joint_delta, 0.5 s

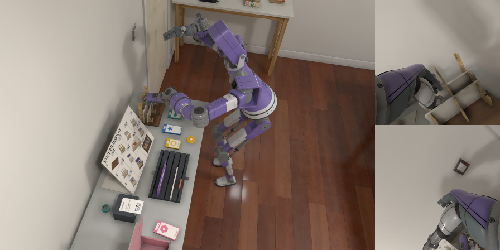R joints 97 58 -16 140 -121 82 -28, 458 -152 531, 58 81 6, 79 -54 -29, 96, tips 15 -12 123, 21 106 124, 4 106 125, -13 107 122. L joints 115 34 -101 100 36 -45 74, 613 12 128, 22 -18 -96, -91 32 -27, 11, tips 15 -34 124, 24 -60 125, 6 -60 125, -10 -40 62. Torso joints 406. Base. Camera 604 1532 1675, -11 -65 -76, -99 11 5

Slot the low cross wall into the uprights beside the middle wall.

R502500500500500501500500 L535503497510538492489501t500501500i500500500m500500500r500500504 B500500500
